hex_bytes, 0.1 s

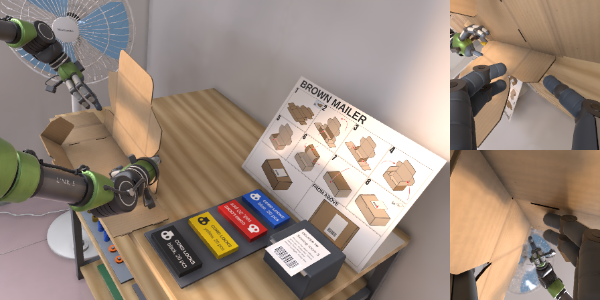R -137 619 788, -25 52 82, -82 34 -46, 45, tips 0 -32 145, 12 31 146, -12 30 147. L -300 582 1015, 70 48 -52, 16 61 78, 45, tips 0 32 145, 12 -31 146, -12 -31 146. Base. Camera 1433, 9 56 83, 99 -15 0

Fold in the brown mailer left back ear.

8008008008008008009C08008008008008008008008008007C27F486C7F18087FDA3F800800800800800800800800800800800800
